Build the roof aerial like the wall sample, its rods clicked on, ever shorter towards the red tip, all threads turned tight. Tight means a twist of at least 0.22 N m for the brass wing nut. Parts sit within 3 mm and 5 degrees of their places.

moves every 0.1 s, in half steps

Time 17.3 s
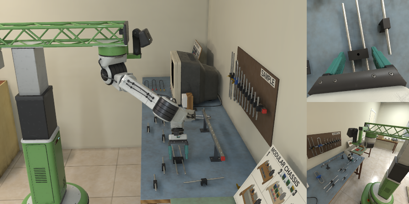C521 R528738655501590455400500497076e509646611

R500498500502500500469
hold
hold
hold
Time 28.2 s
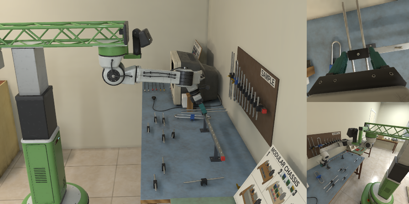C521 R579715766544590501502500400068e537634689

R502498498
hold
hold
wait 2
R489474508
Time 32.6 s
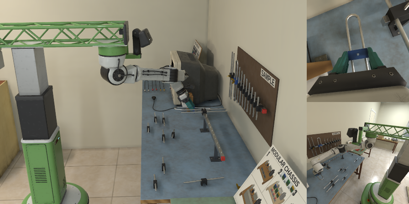C521 R564721796555583492485500401055e520641727

R506402466498494502500
R510416443498494502500
R513430425500492500500
R514448408500492500500
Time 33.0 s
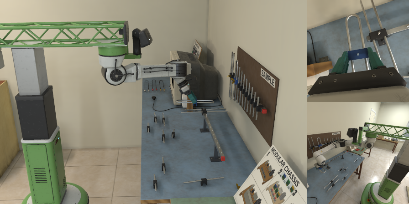C521 R567704784555583495490500400055e531629711

R515462400498494500500
R517472398498494500500
R516476396500494502500
R518480395500494502500
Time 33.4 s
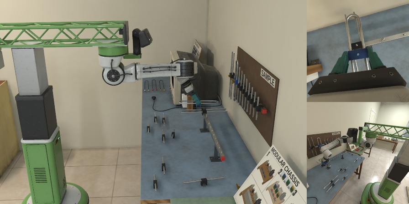C521 R570698762555584498495500400055e538622688

R516482396500492500500
R515486400498492500500
R514494408498494500500
R511510437500496500500
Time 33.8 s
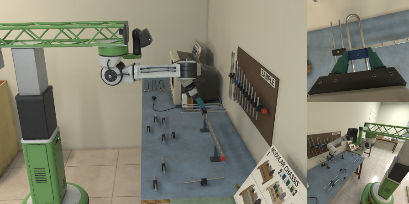C521 R573696742555583500500500400055e539617667

R506526464
R502522487500498500500
hold
hold
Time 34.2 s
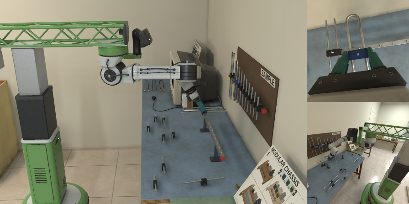C521 R573700739555583501502500400055e539619662

R520508499
R540518499
R535528500
R514532500
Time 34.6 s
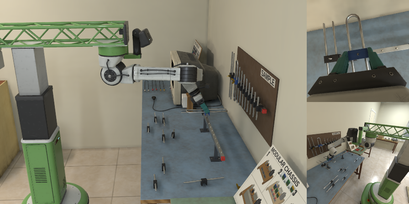C521 R579704739555584501502500400055e539622663

R504522499
hold
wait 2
R500502500
R500506500
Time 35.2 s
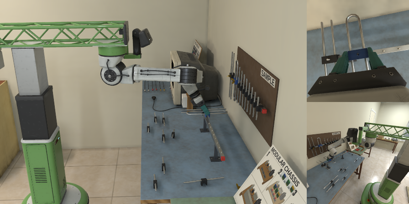C521 R579706739555583501502500400055e539624663

R498510500
R498510500
R500510500e501500504
R500510500
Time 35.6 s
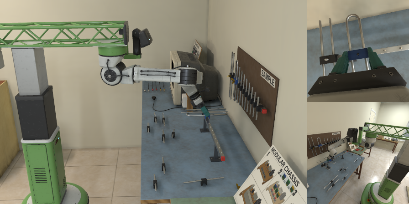C521 R579709739555583501502500400055e539625664

R500510500
R498512500
R498512500
R500510500
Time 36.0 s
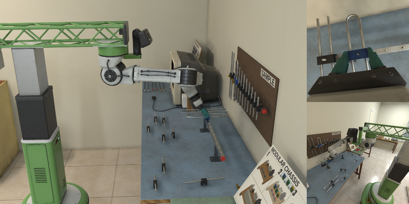C521 R579711739555583501502500400055e539626664

R500510500
R500510500
R500510500
R500510500
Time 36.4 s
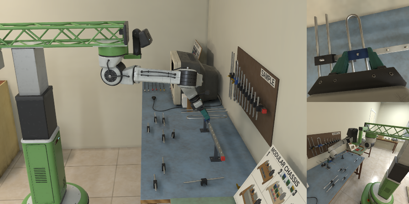C521 R579714739555584501502500400055e539628665

hold
hold
R500502498500500500515
R500500498
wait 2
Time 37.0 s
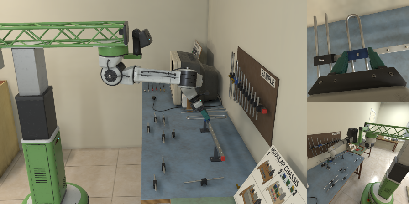C521 R579714739555583501502500400062e539628665

R500500500
hold
hold
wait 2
R494474487
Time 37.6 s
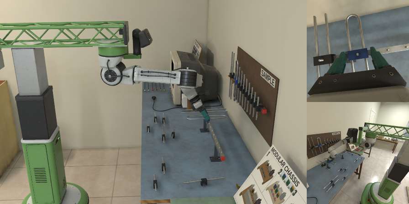C521 R579714739555583501502500400070e539628665

R489452470500498500486
R495456436500494500500
R504478406500492500500
R511492390500490500500e476472397
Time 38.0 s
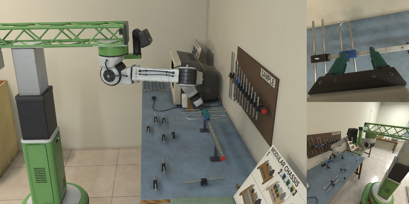C521 R578706726555583503505500400061e536621651

R513498390500490500500e468474400
R513502388500490502500e463474405
R513504388500490502500
R513502388500490500500
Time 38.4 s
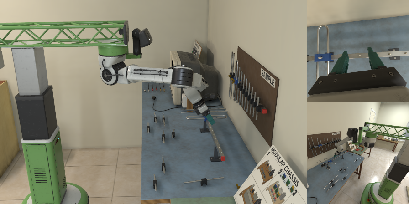C521 R581707703555583507513500401056e528616630

R513502388500490500500
R513502388500490500500e449474428
R515502388500490500500e451470440
R515502390500490500500
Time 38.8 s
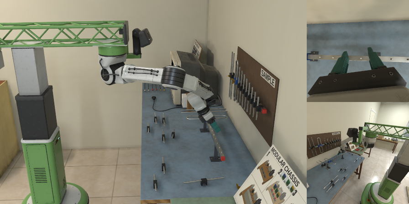C521 R583707679554583511520500402056e517611615

R515502388500492500500
R513502388500490500500
R513502388500490502500e454486459
R513502390500490500500e447508452
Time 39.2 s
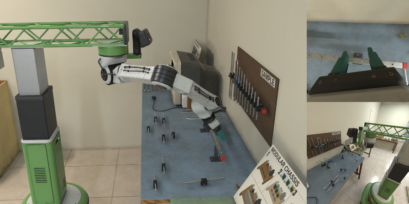C521 R586708656553584515527500404056e507607605

R515502390500490500500e437536444
R513502388500490500500e429560441
R513502388500490500500e428578446
R513504390500488500500
